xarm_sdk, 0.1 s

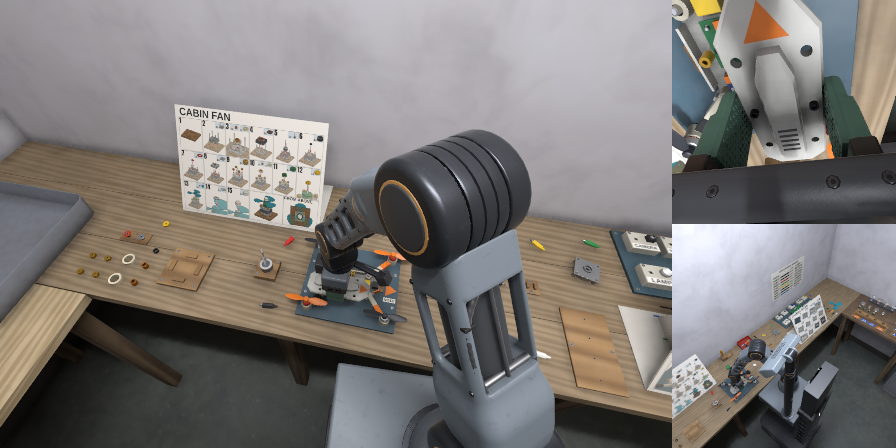R 364 221 73, 0 0 -100, -100 7 0, 57. Base. Head 8 52. Camera 14 177 748, 61 9 -79, 14 -99 0
arm.set_servo_cartesian([363.8, 221.3, 73.5, 180.0, -0.1, -93.8])
arm.set_gripper_position(517)
base.move(0.0, 0.0, 0.0)
head.move(8.1, 52.0)

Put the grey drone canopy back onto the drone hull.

arm.set_servo_cartesian([390.2, 202.8, 60.2, 179.9, -0.1, -93.4])
arm.set_gripper_position(427)
